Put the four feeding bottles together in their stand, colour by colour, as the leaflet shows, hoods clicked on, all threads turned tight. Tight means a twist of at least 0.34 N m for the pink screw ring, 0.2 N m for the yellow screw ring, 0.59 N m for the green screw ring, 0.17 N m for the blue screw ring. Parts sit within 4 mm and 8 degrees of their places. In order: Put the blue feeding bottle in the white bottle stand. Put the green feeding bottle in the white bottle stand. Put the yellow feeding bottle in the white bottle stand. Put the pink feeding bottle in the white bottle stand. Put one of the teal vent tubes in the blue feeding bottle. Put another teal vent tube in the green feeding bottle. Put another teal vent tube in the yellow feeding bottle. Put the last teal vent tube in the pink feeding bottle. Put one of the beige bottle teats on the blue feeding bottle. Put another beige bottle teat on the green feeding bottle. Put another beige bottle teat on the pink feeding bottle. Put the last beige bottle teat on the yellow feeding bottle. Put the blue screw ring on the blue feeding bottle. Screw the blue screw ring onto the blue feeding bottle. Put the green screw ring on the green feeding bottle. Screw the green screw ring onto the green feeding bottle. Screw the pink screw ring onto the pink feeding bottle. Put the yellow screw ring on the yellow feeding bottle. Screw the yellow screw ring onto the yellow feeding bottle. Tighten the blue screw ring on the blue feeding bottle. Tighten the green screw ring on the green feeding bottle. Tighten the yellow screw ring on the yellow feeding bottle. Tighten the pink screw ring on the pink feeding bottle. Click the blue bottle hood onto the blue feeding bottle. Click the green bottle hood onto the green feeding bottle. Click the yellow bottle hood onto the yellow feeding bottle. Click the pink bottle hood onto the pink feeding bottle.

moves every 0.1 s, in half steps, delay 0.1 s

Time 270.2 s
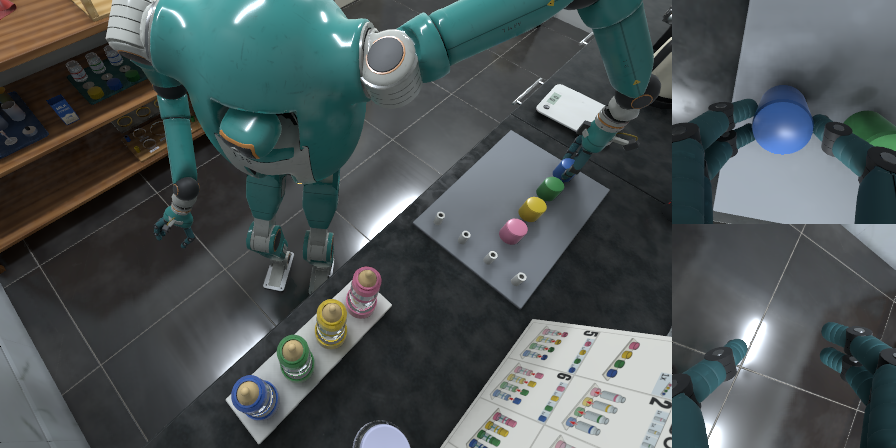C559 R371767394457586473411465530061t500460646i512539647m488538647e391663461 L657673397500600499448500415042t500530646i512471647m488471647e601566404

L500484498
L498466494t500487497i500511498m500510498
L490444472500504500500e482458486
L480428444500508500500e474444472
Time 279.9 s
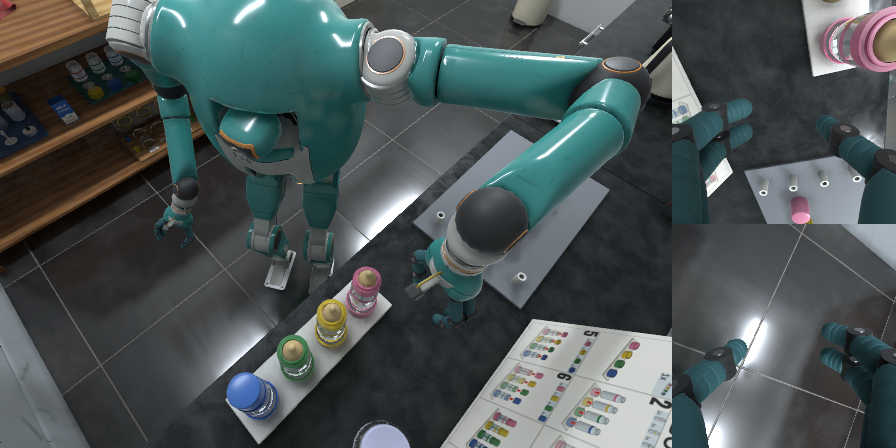C559 R371767394457586473411465530061t500460646i512539647m488538647e391663461 L548639300500600499449500586053t500536645i512466647m488466647e598579350

L620522555500458500500e517442618
L622524555500458498500
L620522555500458500500
L614522553502460500500
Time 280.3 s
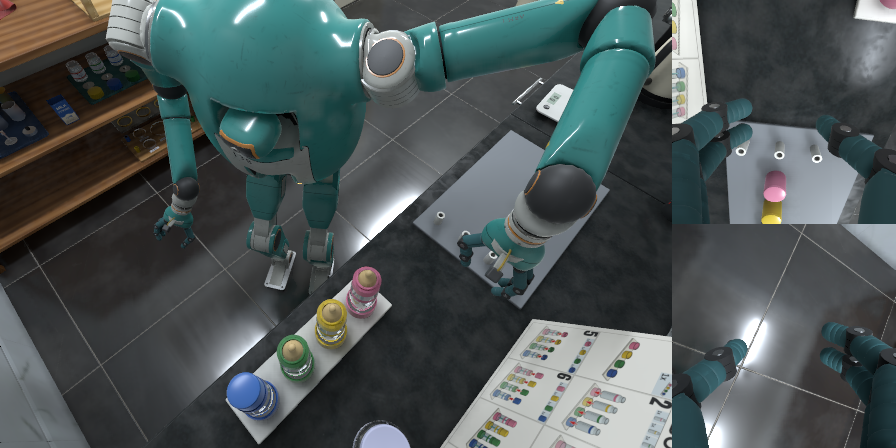C559 R371767394457586473411465530061t500460646i512539647m488538647e391663461 L574644312500600499424500565053t500536645i512466647m488466647e603567376

L602520547502464498500
L574514533500474498500
L546508520500484500500
L522504510500492500500
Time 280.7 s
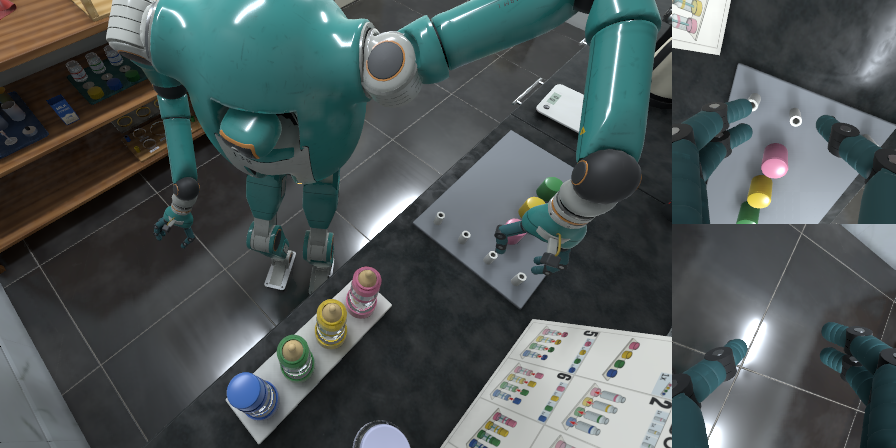C559 R371767394457586473411465530061t500460646i512539647m488538647e391663461 L594648322500600500410500544053t500536645i512466647m488466647e600560390

hold
hold
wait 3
L498500500
hold
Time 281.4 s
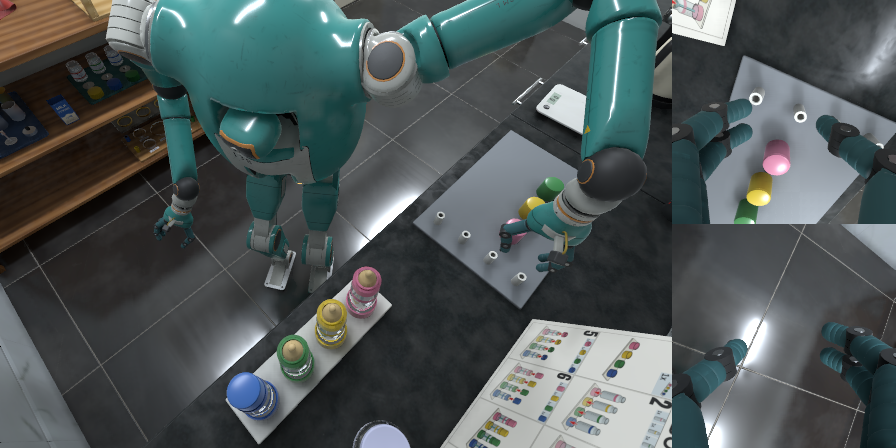C559 R371767394457586473411465530061t500460646i512539647m488538647e391663461 L595648322500600500410500543053t500536645i512466647m488466647e600559390

hold
hold
B499497505
B494491517
B489483531
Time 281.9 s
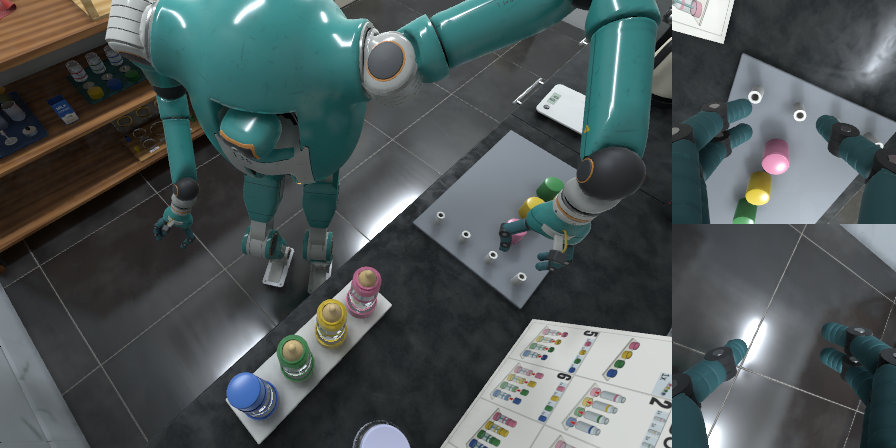C559 R371767393457586473411465529061t500460646i512539647m488538647e390663461 L595648324500600500409500542053t500536645i512466647m488466647e599559391

B486477541
B486476542
B488481535
B494490520
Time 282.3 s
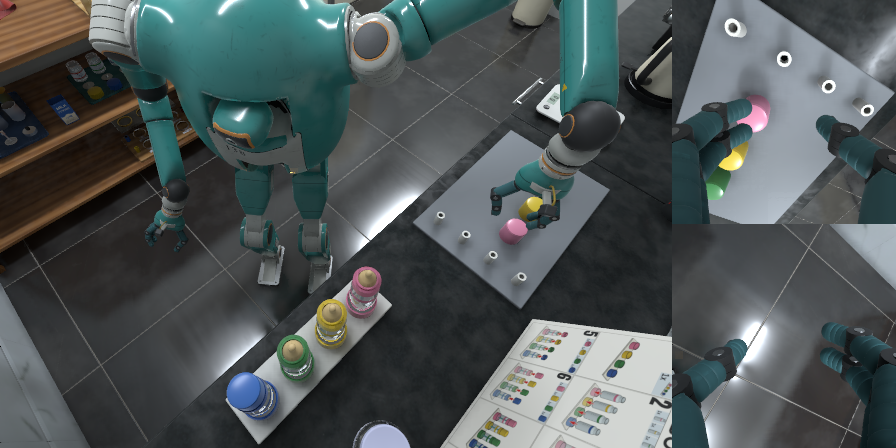C559 R365767389461586468408466519061t500460646i512539647m488538647e378663458 L596648347500600499405500531053t500536645i512466647m488466647e593559412

hold
hold
hold
hold
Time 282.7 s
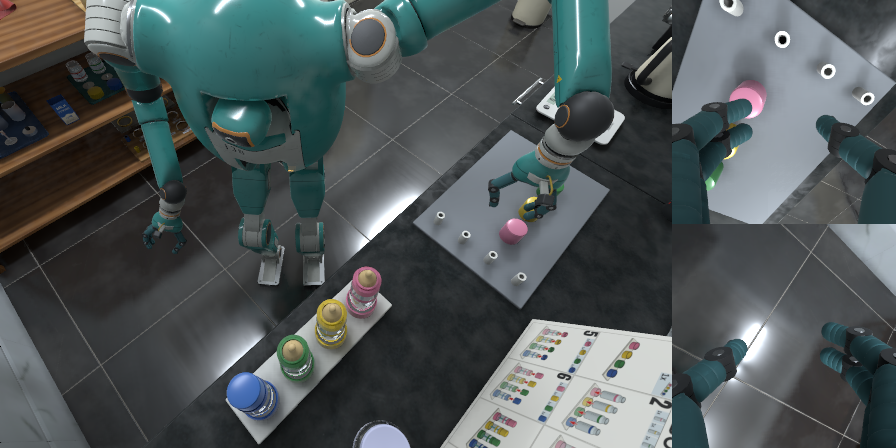C559 R364767387462586467408465516061t500460646i512539647m488538647e374663456 L597648350500600500404500529053t500536645i512466647m488466647e591559418

hold
hold
hold
L512504508500494500500
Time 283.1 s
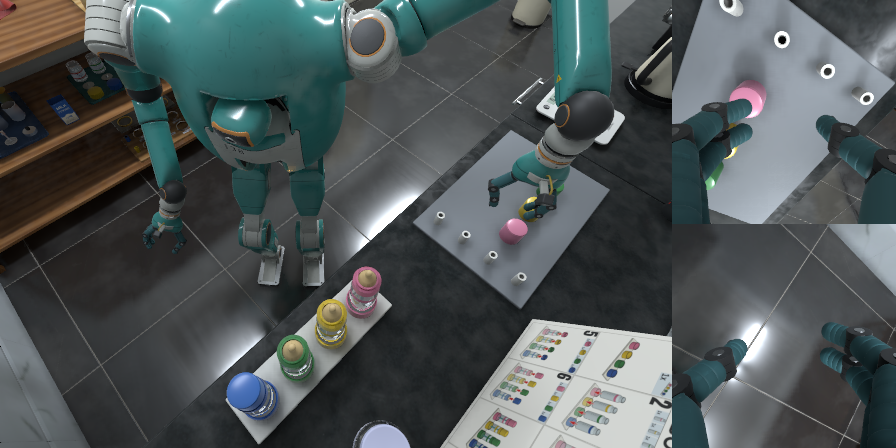C559 R364767387462586467408465517061t500460646i512539647m488538647e374663456 L596648350500600500404500529053t500536645i512466647m488466647e591559418

L526508520500486500500
L552516536500474500500
L574522549500462500500
L591528561500454500500
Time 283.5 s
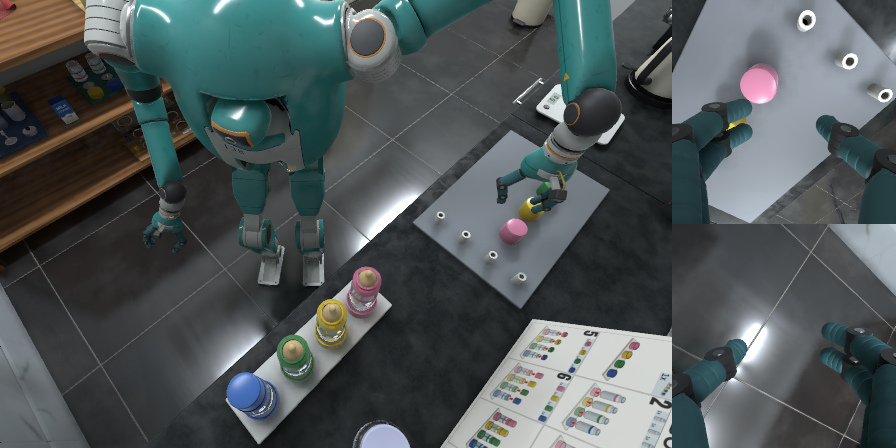C559 R364767387462586467408465517061t500460646i512539647m488538647e374663456 L604651356500600500401500514053t500536645i512466647m488466647e590558420

L597530567500450500500
L599530569500448500500e504508506
L599530569500446500500e508516502
L593528563500452498500e512518494
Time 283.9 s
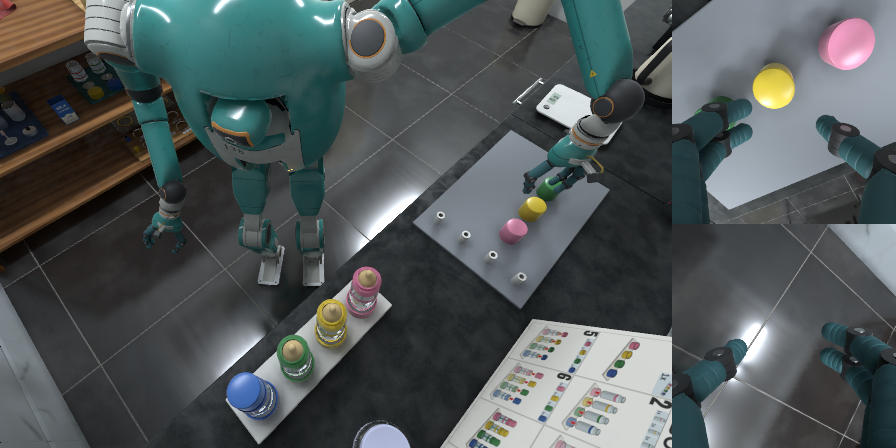C559 R364767387462586467408465517061t500460646i512539647m488538647e374663456 L628658373499600499404499471053t500536645i512466647m488466647e590559422

L583524557502458498500
L558516539500470500500
L536512524500482500500
L516506510500492498500
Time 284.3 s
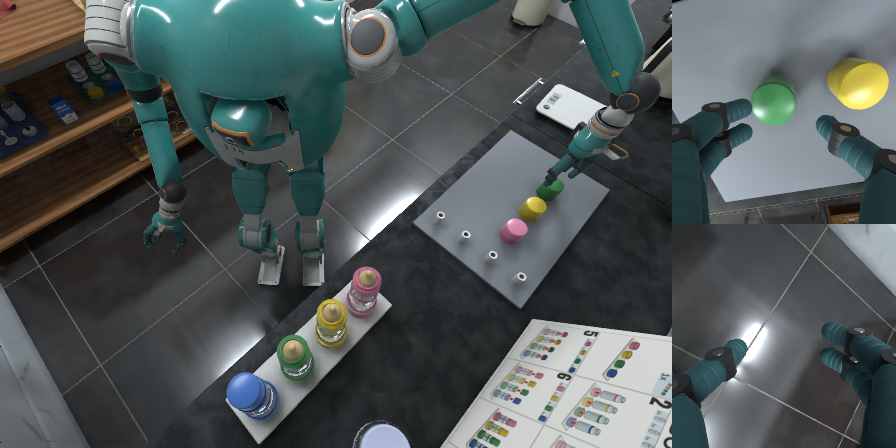C559 R364767387462586467408465516061t500460646i512539647m488538647e374663456 L641662382499600499413499450053t500536645i512466647m488466647e592562420

hold
hold
hold
L500510500
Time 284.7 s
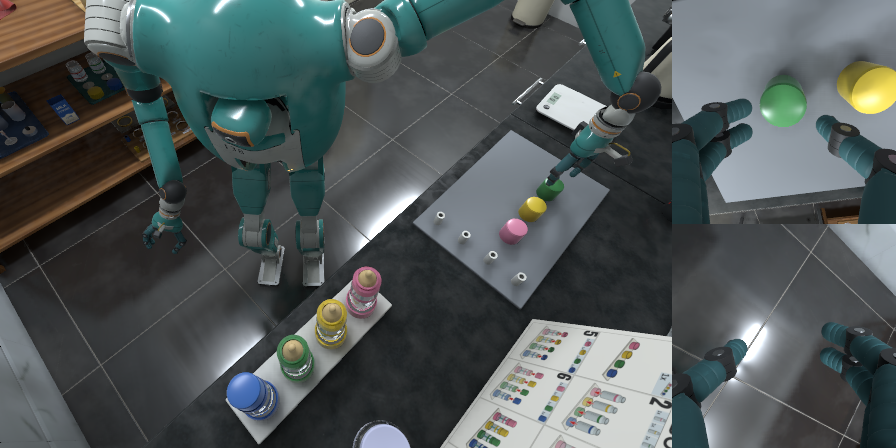C559 R364767387462586467408465516061t500460646i512539647m488538647e374663456 L642662383500600500414500448053t500536645i512466647m488466647e592563420

L500524498
L500536498
L500542498
L500536498
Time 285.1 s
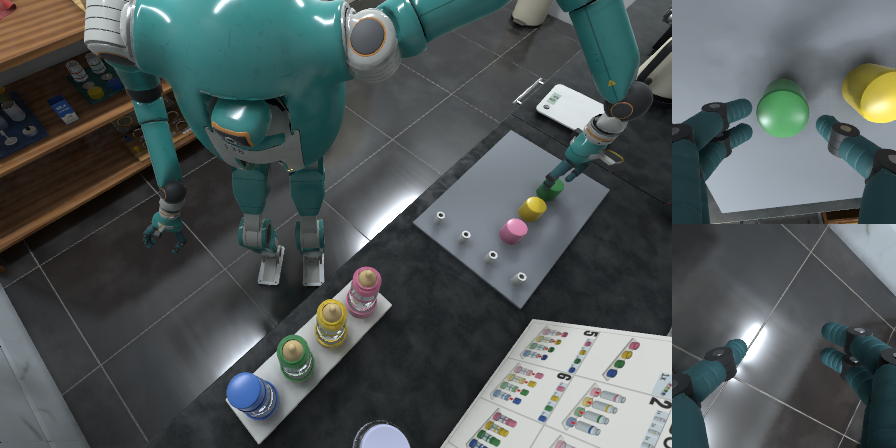C559 R364767387462586467408465517061t500460646i512539647m488538647e374663456 L642668382500600500414500448053t500536645i512466647m488466647e593564418

L500524500
L500510500
L500504500
hold
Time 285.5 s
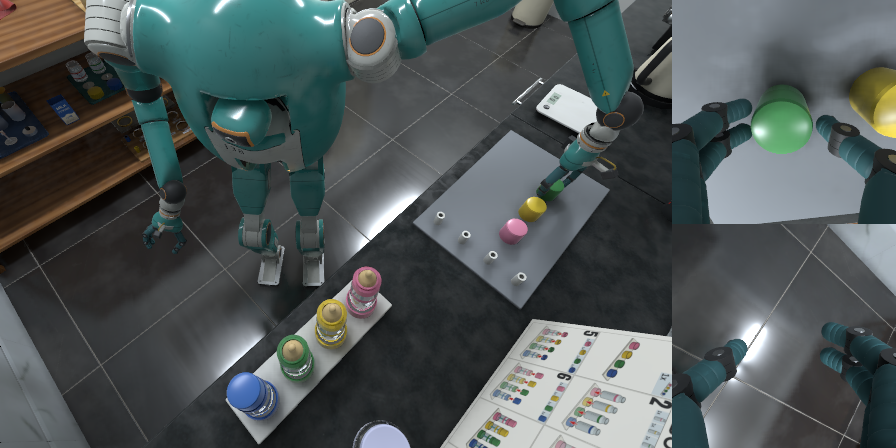C559 R364767387462586467408465517061t500460646i512539647m488538647e374663456 L642672382500600500414500448053t500536645i512466647m488466647e595566415

hold
Lt500496500i500504500m500504500
Lt500495500i500505500m500505500
Li500505500m500505500
Lt500495500i500505500m500505500
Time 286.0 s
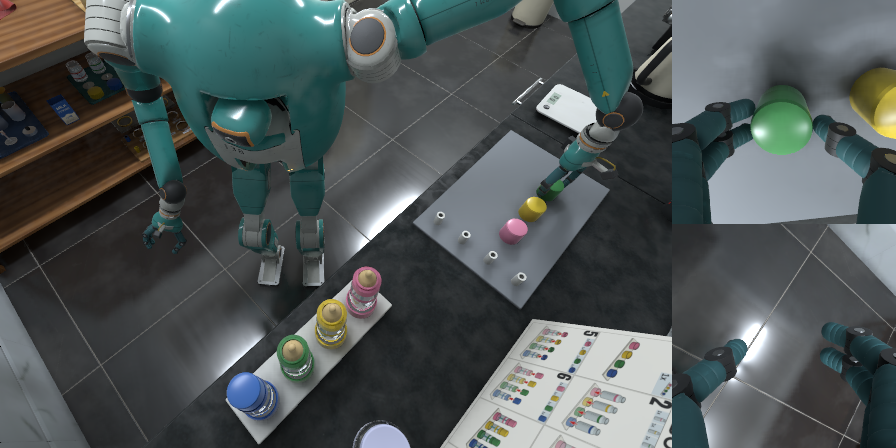C559 R364767387462586467408465517061t500460646i512539647m488538647e374663456 L642673382500600500414500448046t500532645i512469647m488469647e595566415

Lt500496500i500505500m500505500
Lt500501500i500501500m500505500
Lt500496499i500504499m500503499
Lt500490498i500507498m500506498
L500496500t500485496i500510497m500508497
L500482500m500509498
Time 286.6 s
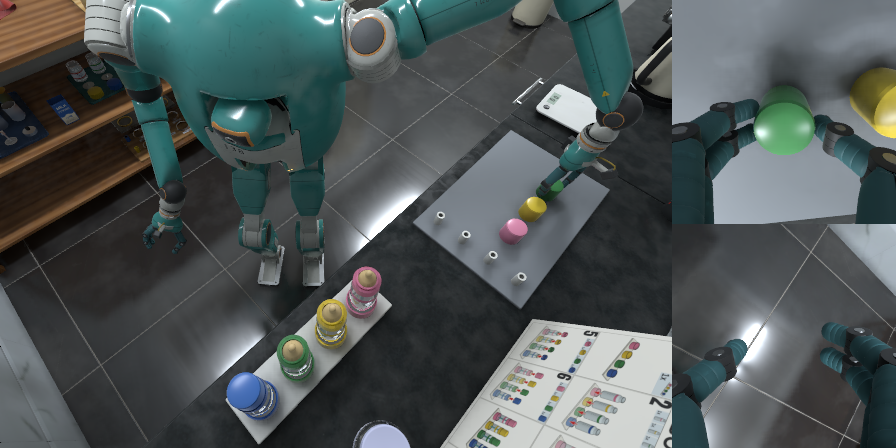C559 R364767387462586467408465517061t500460646i512539647m488538647e374663456 L642673382500600500414500448041t500530645i512472647m488473647e595566415

L498464498t500486497i500510498m500510498
L486436490502504500500t500487497
L468418476502508500500i500510498
L438424453500516500500e476468530
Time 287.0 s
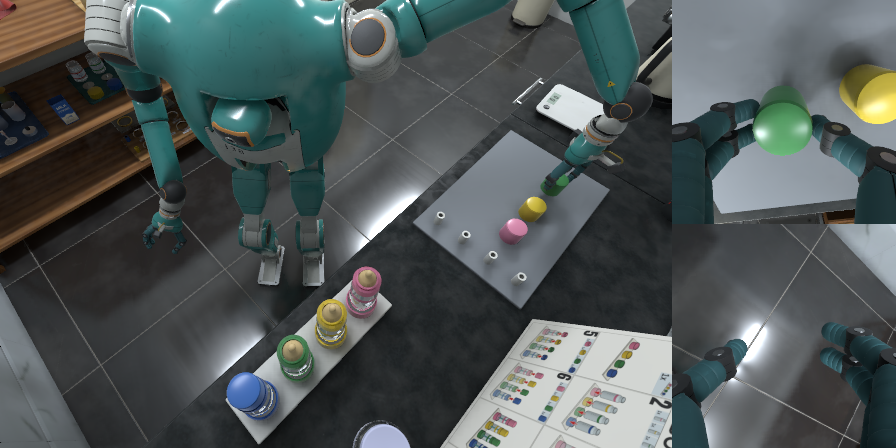C559 R364767387462586467408465517061t500460646i512539647m488538647e374663456 L640664381500600500414500449038t500528645i512473646m488473646e593563418

L411440431500526502500e482476520
L401450421500532502500e488482506
L399456421500534502500e492488496
L395460419500534502500e500496488
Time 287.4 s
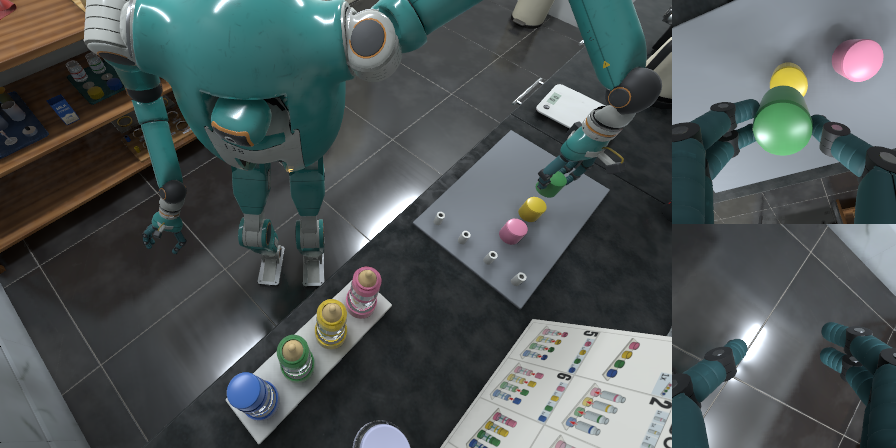C559 R364767387462586467408465517061t500460646i512539647m488538647e374663456 L623650367500600500406500466038t500528645i512473646m488473646e588557422

L393464419500536502500e508504478
L391470417500536502500e516512468
L391476419500536502500e522522456
L387474419498536502500e524530444
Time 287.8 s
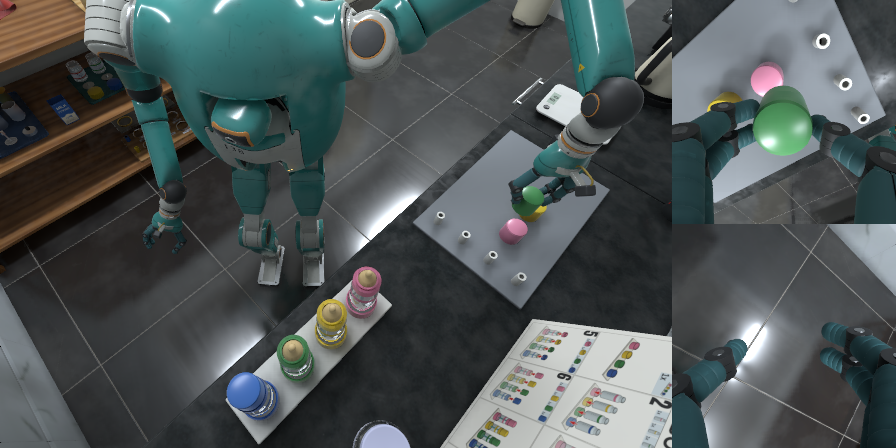C559 R364767387462586467408465517061t500460646i512539647m488538647e374663456 L601642349500600501400500492038t500528645i512473646m488473646e590557417

L387474421500536502500e525540430
L387474423500536502500e527552414
L387474423500534502500
L385474425500534500500
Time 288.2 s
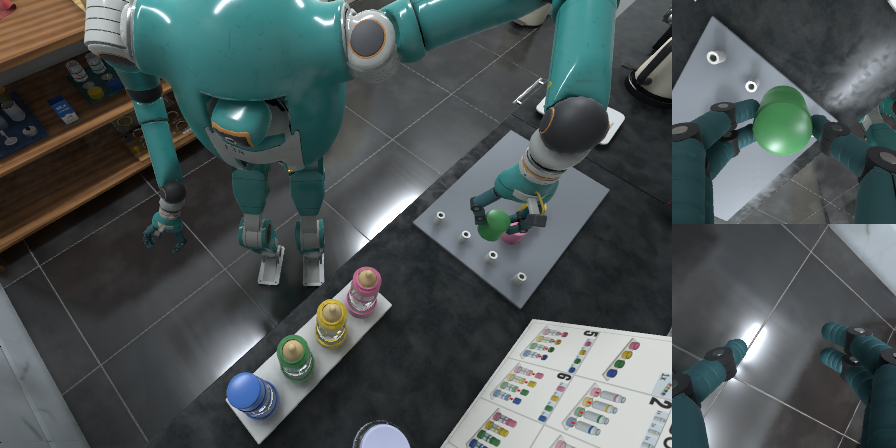C559 R364767387462586467408465517061t500460646i512539647m488538647e374663456 L573635329500600500403500523038t500528645i512473646m488473646e597569396

L385478427500536500500
L385476429498536502500
L383474429500536502500
L383474431500536500500
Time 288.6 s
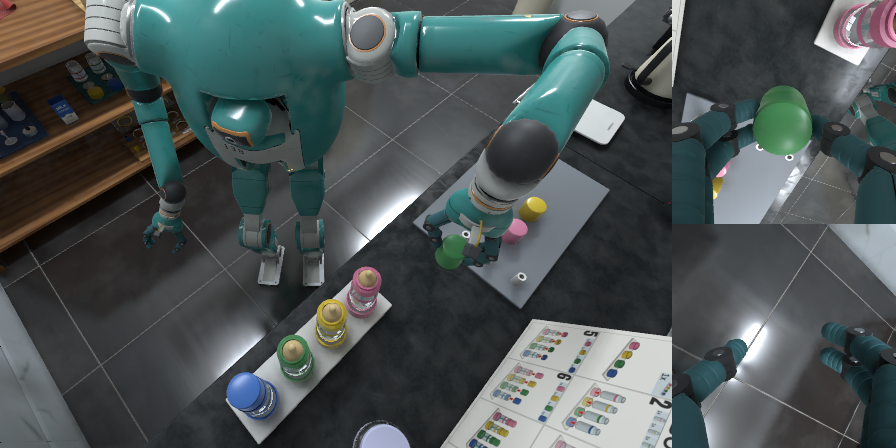C559 R364767387462586467408465517061t500460646i512539647m488538647e374663456 L549630313500600500412500548038t500528645i512473646m488473646e592584367

L381478431500536500500e423522381
L381486433500536500500e413500395
L379492433500536500500e405484409
L381496433498534500500e399482421
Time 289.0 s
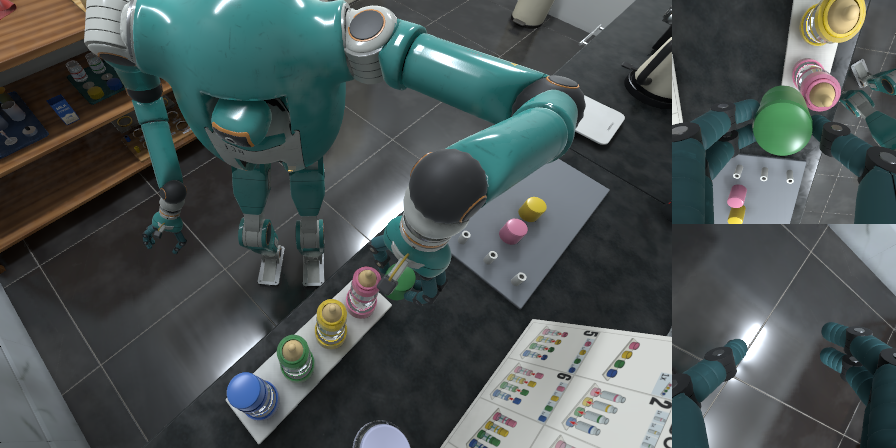C559 R364767387462586467408465517061t500460646i512539647m488538647e374663456 L526626299500600501427499568038t500528645i512473646m488473646e578587347

L381498435498534502500e393492429
L385504437498534502500e393504439
L395506443498530500500e394502451
L424510459498522500500
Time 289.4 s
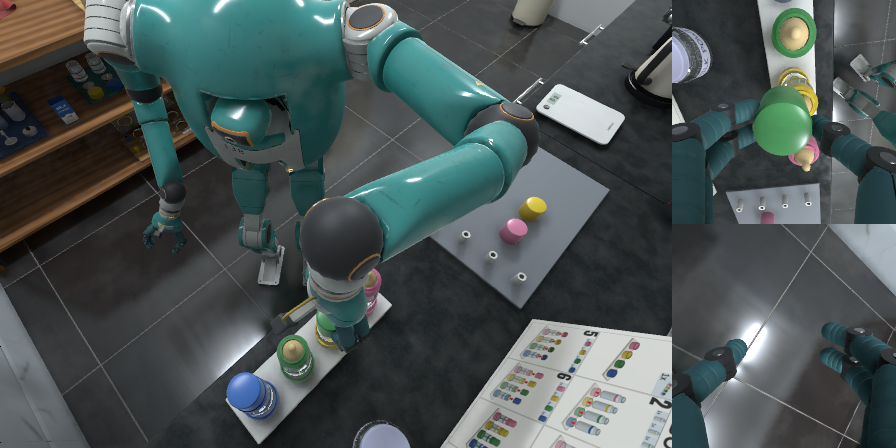C559 R364767387462586467408465516061t500460646i512539647m488538647e374663456 L501625284500600501447499585038t500528645i512473646m488473646e555585331

L454508474498514502500
L482510488
hold
L502500500498500500500
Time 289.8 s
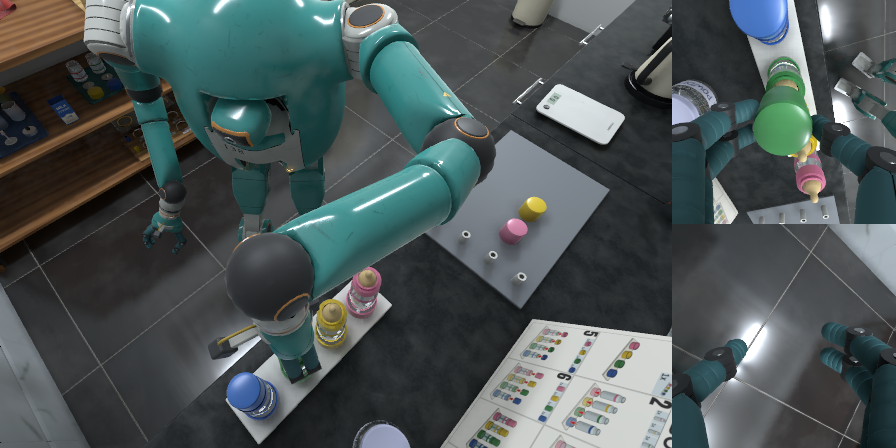C559 R364767387462586467408465516061t500460646i512539647m488538647e374663456 L489627278500600501457499590038t500528645i512473646m488473646e542585326

hold
L500502500t500484495i500513497m500512497
L498516502t500474490i500521494m500520494
L496530502t500469486i500525491m500525491
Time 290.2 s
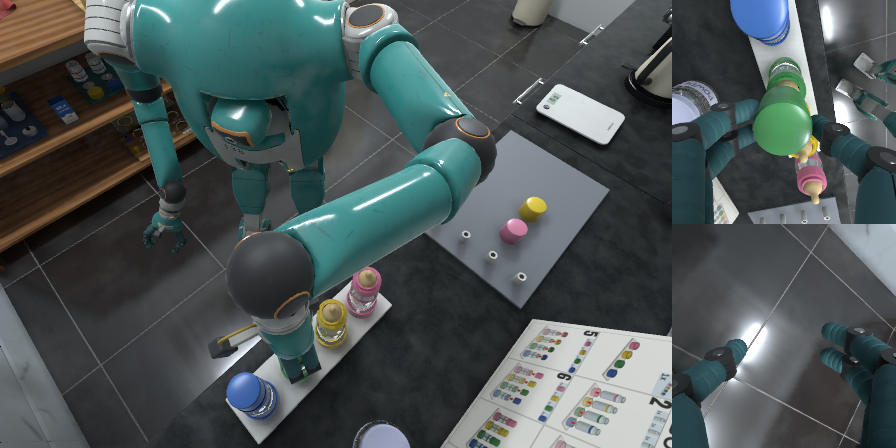C559 R364767387462586467408465517061t500460646i512539647m488538647e374663456 L489627278500600500457500590038t500528645i512473646m488473646e543585326

L496544502500500502500t500468486i500526491m500526491
L498550502i500526491
L500540502
L500524500
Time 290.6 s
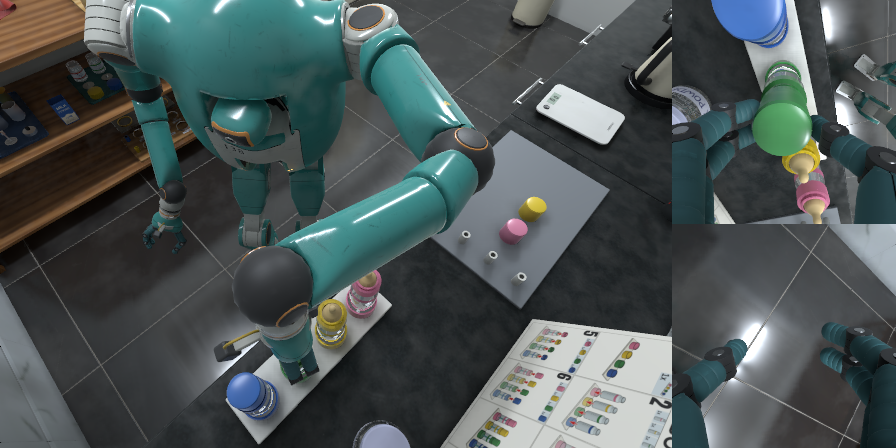C559 R364767387462586467408465516061t500460646i512539647m488538647e374663456 L488637278499600500457500590036t500527644i512473646m488474646e544591326

L500518500
L500516500
L500518500
L500522500
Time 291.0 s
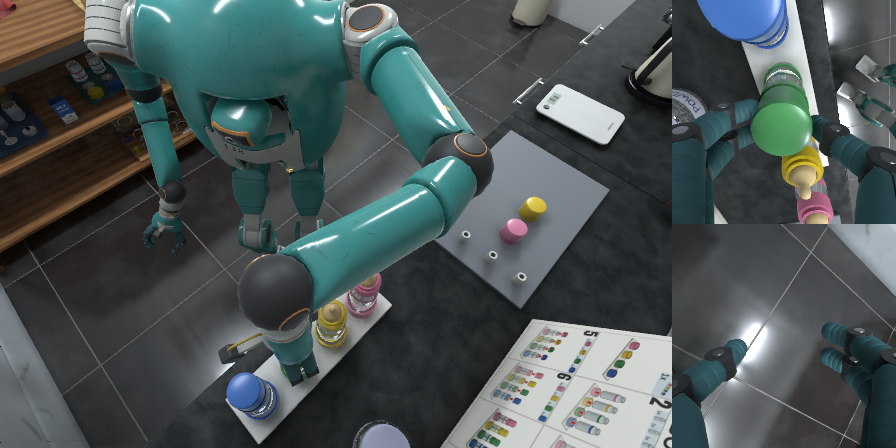C559 R364767387462586467408465517061t500460646i512539647m488538647e374663456 L488640278499600499457500590037t500527644i512473647m488473647e545592326

L502524500
L502520500
L502508498
L502498498
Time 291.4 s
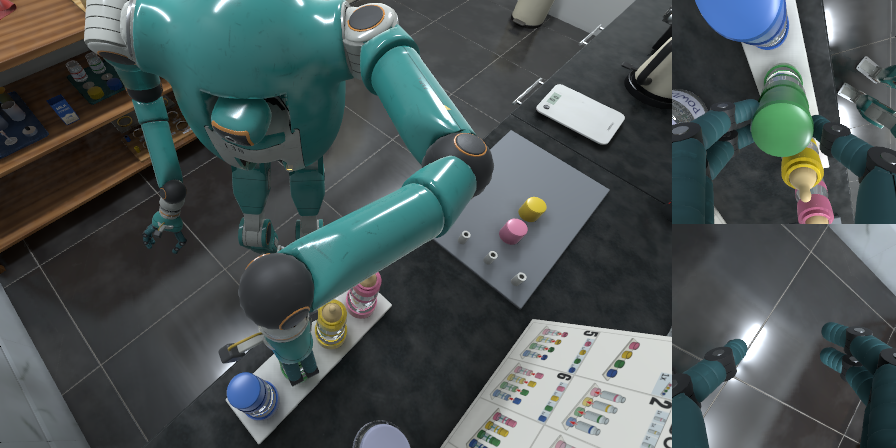C559 R364767388462586467408465516061t500460646i512539647m488538647e374663456 L488640278499600499457501590038t500528644i512473647m488473646e545592326

L500490500
L500484502
L500486502
L500494500
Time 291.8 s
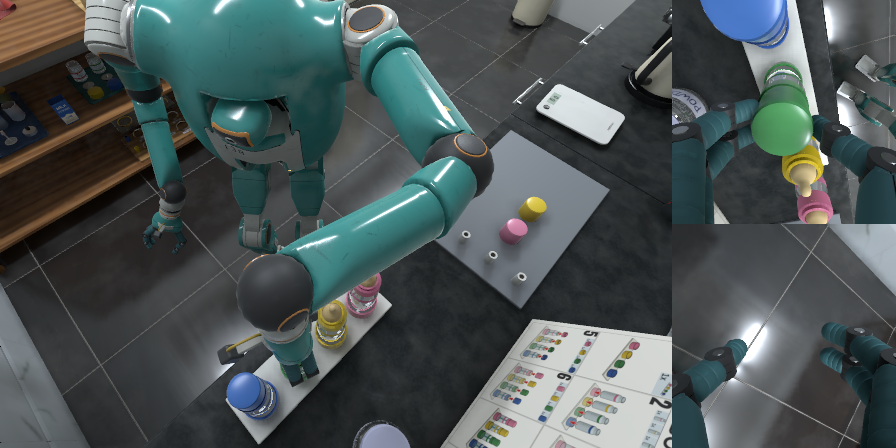C559 R364767387462586467408465517061t500460646i512539647m488538647e374663456 L488638278499600500457500590038t500528645i512473647m488473647e544591326

hold
hold
L500508500
L500514500
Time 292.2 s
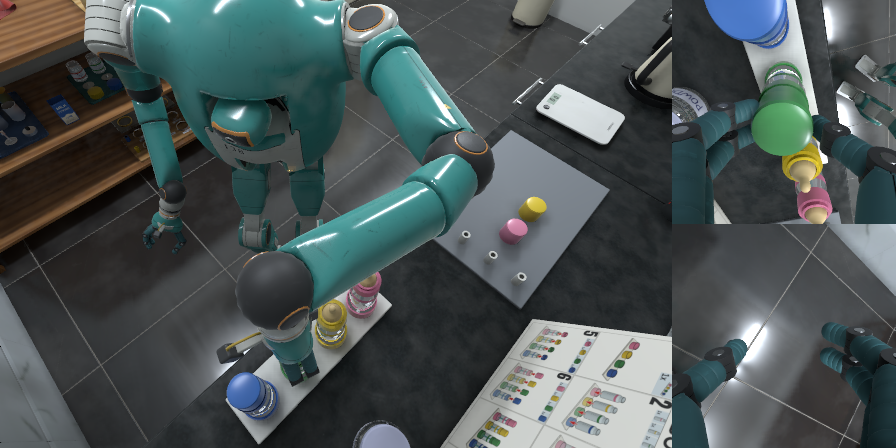C559 R364767387462586467408465517061t500460646i512539647m488538647e374663456 L488638278499600500457500590038t500528645i512473647m488473647e544591326

L500512500
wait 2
Lt500475491i500521494m500521494
L500498502t500491498i500507499m500507499
Lt500501500i500499500m500499500
L500494500t500502500i500498500m500498500
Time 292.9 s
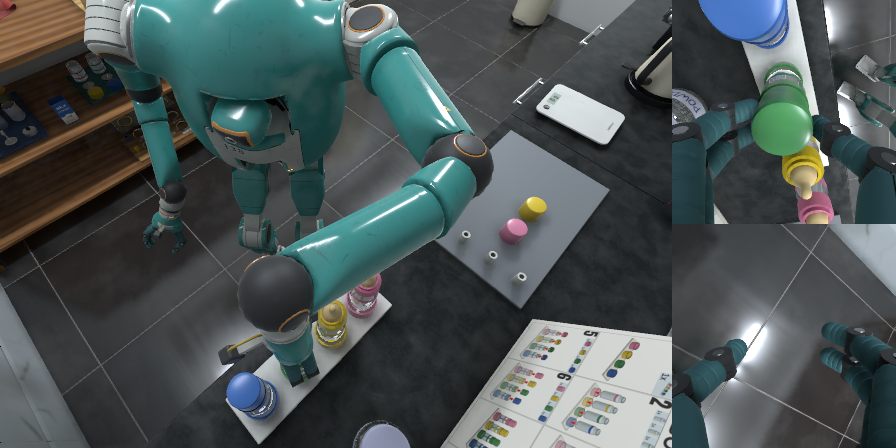C559 R364767387462586467408465517061t500460646i512539647m488538647e374663456 L488639278499600500457500590040t500529645i512472647m488472647e544592326

L500480500t500503500i500497500m500497500
L502466502t500503500i500497500m500497500
L514456508500498500500t500505500i500495499m500495499
L530456518500496500500t500503500
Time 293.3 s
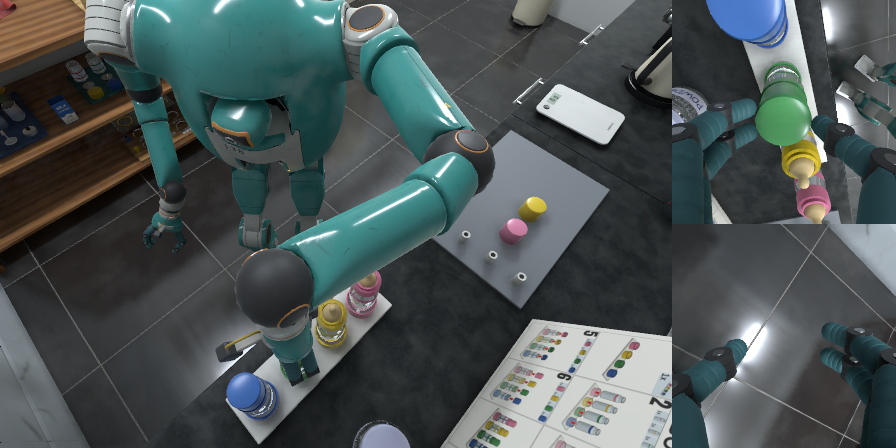C559 R364767387462586467408465517061t500460646i512539647m488538647e374663456 L488635278499600500457500590046t500532645i512469647m488469647e544590326

L560474537500488500500i500498500
L590496555502480500500m500499500
L609506565502472500500t500501500
L613510567502468500500
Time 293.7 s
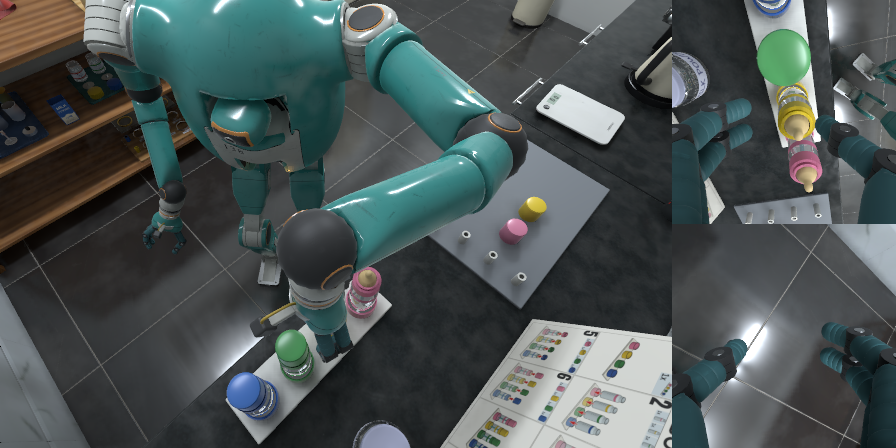C559 R364767387462586467408465516061t500460646i512539647m488538647e374663456 L501629286499600499449500586053t500535645i512465647m488465646e558587332

L615510571502466500500
L615510571502464500500e599484595
L615514569502464500500e587478603
L615518569502464498500e577474613
